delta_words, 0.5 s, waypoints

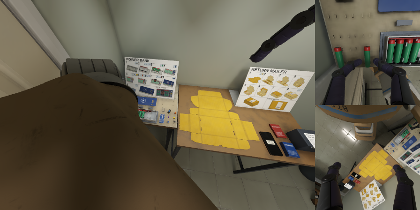R 203 84 105, 0 100 0, -50 0 87, 126, tips 0 -74 146, 0 74 147. L -237 640 423, 0 100 0, 99 0 -13, 26, tips 0 22 146, 0 -21 146. Base. Head 60 52. Camera 684, 0 79 61, 100 0 0

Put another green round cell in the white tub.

R right 0 L left 1 down 25 cw 1 open 1t500500500i500500500 B500500500
